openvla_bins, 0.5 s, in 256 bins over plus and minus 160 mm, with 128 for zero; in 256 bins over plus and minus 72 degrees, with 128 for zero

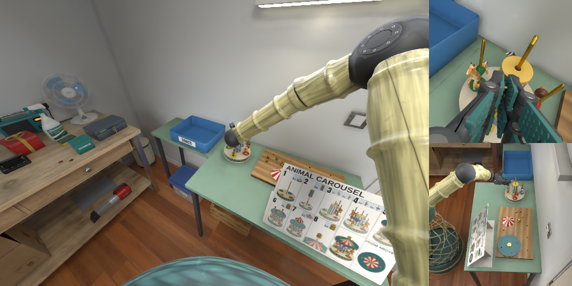R 127 -24 889, 17 0 99, 98 13 -17, 5. Camera 711, 0 -78 -62

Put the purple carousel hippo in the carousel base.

130 129 128 128 128 128 0
